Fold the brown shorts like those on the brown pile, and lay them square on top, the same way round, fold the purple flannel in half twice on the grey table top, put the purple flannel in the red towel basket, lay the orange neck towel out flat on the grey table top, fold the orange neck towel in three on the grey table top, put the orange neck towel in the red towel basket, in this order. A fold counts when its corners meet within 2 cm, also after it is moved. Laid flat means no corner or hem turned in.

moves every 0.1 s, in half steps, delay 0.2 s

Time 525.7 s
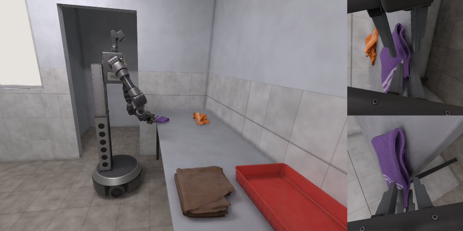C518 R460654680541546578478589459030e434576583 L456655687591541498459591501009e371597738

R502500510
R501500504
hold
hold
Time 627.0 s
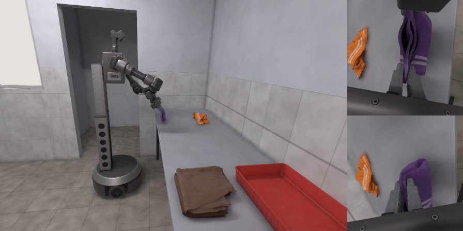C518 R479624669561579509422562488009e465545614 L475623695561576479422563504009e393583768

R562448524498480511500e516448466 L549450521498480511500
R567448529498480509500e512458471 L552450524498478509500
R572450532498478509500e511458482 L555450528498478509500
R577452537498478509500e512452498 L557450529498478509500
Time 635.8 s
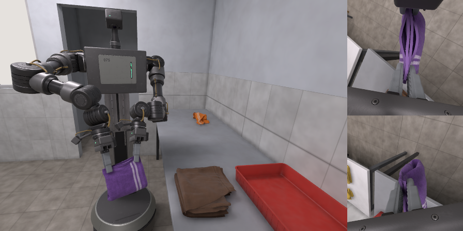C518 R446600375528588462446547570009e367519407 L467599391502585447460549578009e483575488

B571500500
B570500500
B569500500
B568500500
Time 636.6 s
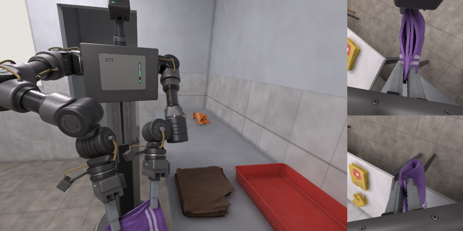C518 R470600320528588462446547570009e391519352 L491599337502585447460549578009e506575433

B557500500
B552500500
B550500500
B547500500
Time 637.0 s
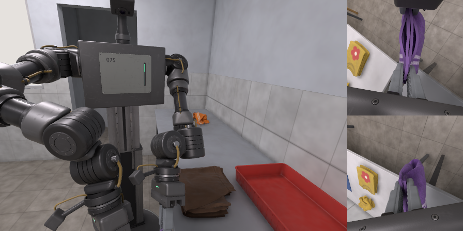C518 R480600298528588462446547570009e401519329 L501599314502585447460549578009e516575410

B543500500
B539500500
B536500500
B532500500
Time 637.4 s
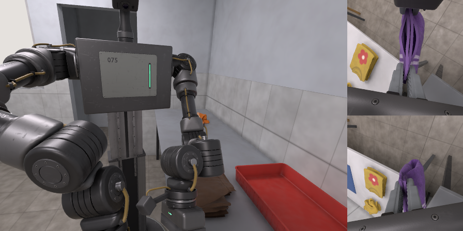C518 R487600280528588462446547570009e409519310 L509599296502585447460549578009e524575392

B528500500
B524500500
B520500499
B516500499
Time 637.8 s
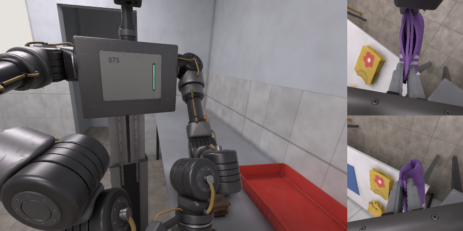C518 R493600268528588462446547570009e414519297 L514599284502585447460549578009e530575379

B511500500
B507500500
B503500501
B502500505
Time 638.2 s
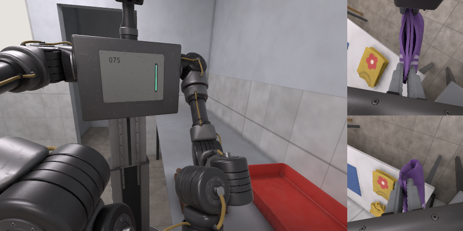C518 R495600262528588462446547570009e417519291 L516599279502585447461549578009e533575373

B503500513
B506500523
R506502499 B509500532
L506502499 B512500541
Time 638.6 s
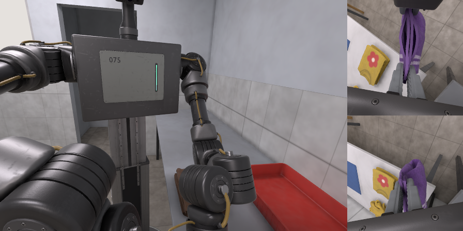C518 R499599262529588463445547569009e419519289 L519599280503585447459549577009e534575373

B514500549
L504500501 B515501557
R500498502 B517501565
R503498504500498500500 L503498504500498500500 B519501570
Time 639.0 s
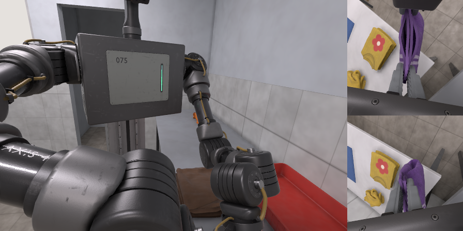C518 R522600264533588467437547562009e437519282 L540599284509585448450549571009e541575378

B521501574
B522501578
B523501582
L500500502 B523502584
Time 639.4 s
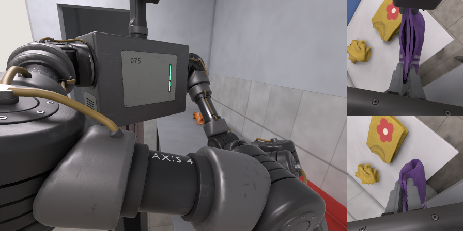C518 R558600275540588475425547547009e470519274 L572599298520585452436549559009e553575389

B524502586
B524502585
B523502583
B522502580
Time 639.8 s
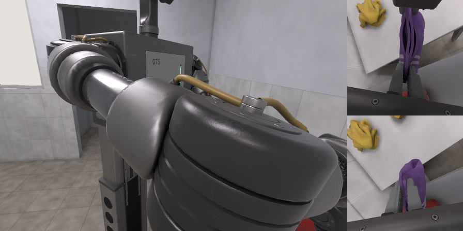C518 R596600296545588486416547527009e511519274 L604599322532585458423549542009e564575406

B521502576
B520501571
B518501565
B517501561
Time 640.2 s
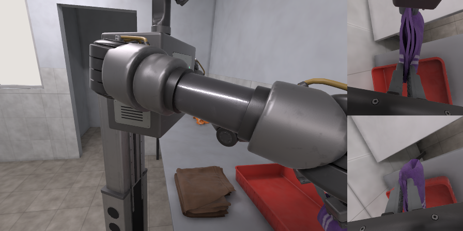C518 R627600324547588496412547507009e550519284 L629599351540585466416549523009e570575424

L498498498 B515501553
B513501544
R497498496 B510501536
B507501527
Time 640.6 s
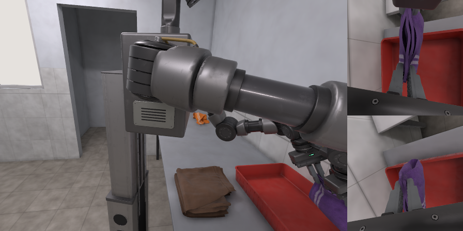C518 R645600349547588504412547492009e577519296 L642599376545585474413549508009e571575438

L497498496 B505500517
R495498497 L497498495 B502500508
hold
L498498498
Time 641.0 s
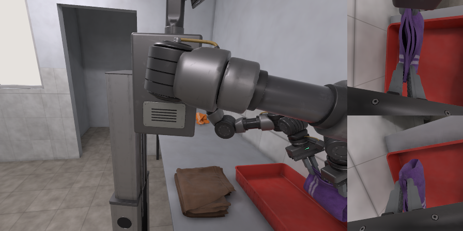C518 R651600360546588507413547486009e589519304 L646599386547585477413549502009e572575445

L498498500
hold
hold
hold
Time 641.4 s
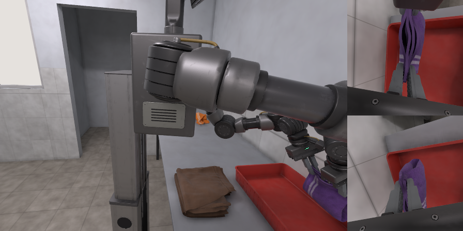C518 R651600359546588507413547486009e589519304 L646599386547585477413549502009e571575445

hold
R500498498
hold
hold
hold
